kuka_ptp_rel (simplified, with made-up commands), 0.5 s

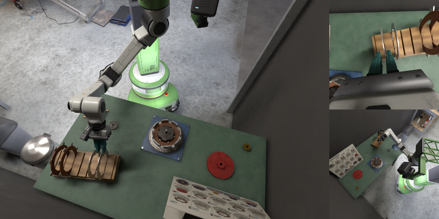R joints 79 47 -46 94 -141 93 1, 810 -373 166, 48 -17 -86, -34 -94 0, 16. Torso joints 455. Base. Camera 1136 -158 970, -49 13 -86, 24 97 1

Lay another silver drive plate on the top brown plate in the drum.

PTP_REL {A1 -0.72, A2 -0.90, A3 -0.82, A4 -3.00, A5 -1.30, A6 -3.75, A7 -1.70}
